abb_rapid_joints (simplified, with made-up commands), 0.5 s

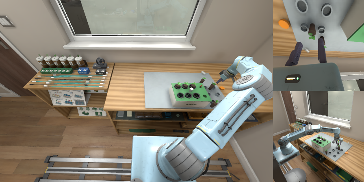R joints 54 62 29 50 -43 82 -80, 585 -459 138, 12 6 -99, -39 92 1, 46. Torso joints 497. Base. Camera 16 186 699, 63 2 -78, 3 -100 0
MoveAbsJ [53.9,61.8,29.0,50.3,-42.6,81.6,-79.6], v10, fine, tool0;
g_MoveTo 46.3;
Set_torso [496.6];
Set_base [0.0,0.0,0.0];

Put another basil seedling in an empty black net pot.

MoveAbsJ [53.9,65.2,29.1,47.9,-42.9,80.0,-77.9], v60, fine, tool0;
Set_torso [495.6];
Set_base [0.1,-0.1,0.0];
